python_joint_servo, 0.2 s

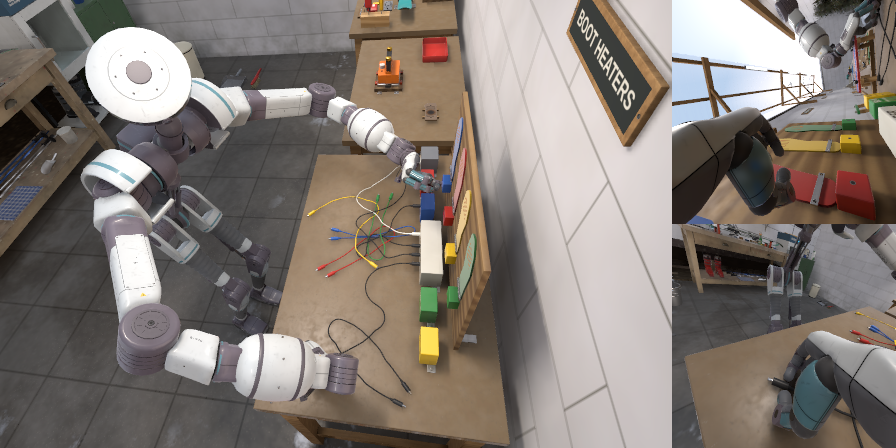R joints 118 44 -123 72 -51 90 63, 662 -378 -2, -17 -21 -96, -77 64 0, 8, tips 25 38 133, 26 78 135, 9 54 93. L joints 79 56 -61 89 22 31 -8, 886 229 254, 93 -36 -6, 26 78 -57, 11, tips 24 -36 133, 26 -80 136, 9 -54 93. Torso joints 445. Base. Camera 993 -601 1127, -32 54 -78, 92 38 -11
right.servo_j([2.067, 0.765, -2.151, 1.261, -0.888, 1.579, 1.098])
right.gripper.move(0.008)
right.move_thumb(0.025, 0.038, 0.133)
right.move_index(0.026, 0.078, 0.135)
right.move_middle(0.009, 0.054, 0.093)
left.servo_j([1.372, 0.974, -1.057, 1.556, 0.380, 0.543, -0.136])
left.gripper.move(0.011)
left.move_thumb(0.024, -0.036, 0.133)
left.move_index(0.026, -0.080, 0.136)
left.move_middle(0.009, -0.054, 0.093)
torso.move(0.445)
base.move(0.000, 0.000, 0.000)

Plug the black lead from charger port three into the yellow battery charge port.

right.servo_j([2.063, 0.763, -2.151, 1.258, -0.888, 1.579, 1.096])
right.gripper.move(0.003)
right.move_thumb(0.024, 0.040, 0.133)
right.move_index(0.026, 0.073, 0.135)
left.servo_j([1.374, 0.974, -1.057, 1.555, 0.379, 0.543, -0.135])
left.move_middle(0.009, -0.055, 0.093)
